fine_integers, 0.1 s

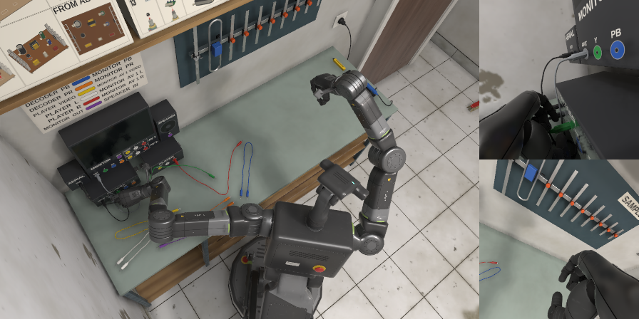R 501 59 527, 0 0 -100, 87 50 0, 8, tips 18 31 106, 18 64 108, 7 43 74, -10 40 66, -22 39 60. L 166 817 29, 8 62 -78, 65 -63 -43, 11, tips 17 -29 106, 17 -66 108, 7 -44 73, -10 -40 62, -21 -39 58. Base. Camera -344 288 1604, 45 1 -89, 15 -99 6
50053,5875,52705,15728,27190,-11,797,1751,3057,10620,1795,6380,10797,661,4329,7434,-987,4013,6636,-2155,3905,5991,16631,81730,2861,-23660,-8437,-4047,1129,1698,-2855,10612,1737,-6605,10751,664,-4363,7312,-1020,-4010,6242,-2144,-3915,5802,0,0,0

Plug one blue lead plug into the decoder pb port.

50040,5882,52712,15727,27189,-15,836,1757,3085,10591,1806,6388,10808,661,4332,7446,-988,4017,6646,-2132,3906,5955,16630,81732,2862,-23663,-8443,-4054,1135,1743,-2876,10620,1707,-6591,10740,663,-4372,7387,-1018,-4008,6546,-2102,-3950,5844,5,4,-1
